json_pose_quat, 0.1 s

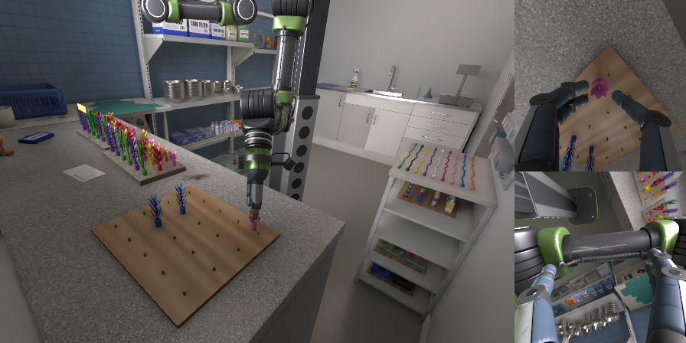R 258 -221 1550, 0 0 -100, 100 0 0, 126, tips 0 -75 146, 12 74 147, -12 74 147. L 347 592 990, 0 0 -100, 39 92 0, 33, tips 0 25 146, 12 -24 147, -12 -24 146. Base. Camera 558 1020 1324, -40 -80 -45, -91 41 6
{"right": {"position": [0.258, -0.221, 1.550], "rotation": [0.000, -0.707, -0.707, 0.001], "gripper": 0.126, "thumb": [0.000, -0.075, 0.146], "index": [0.012, 0.074, 0.147], "middle": [-0.012, 0.074, 0.147]}, "left": {"position": [0.347, 0.592, 0.990], "rotation": [0.003, -0.198, -0.980, -0.001], "gripper": 0.033, "thumb": [0.000, 0.025, 0.146], "index": [0.012, -0.024, 0.147], "middle": [-0.012, -0.024, 0.146]}, "base": [0.000, 0.000, 0.000]}

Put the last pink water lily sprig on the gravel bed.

{"left": {"position": [0.347, 0.592, 0.977], "rotation": [0.002, -0.198, -0.980, -0.001], "gripper": 0.023, "thumb": [0.000, 0.021, 0.146], "index": [0.012, -0.019, 0.147], "middle": [-0.012, -0.020, 0.146]}}
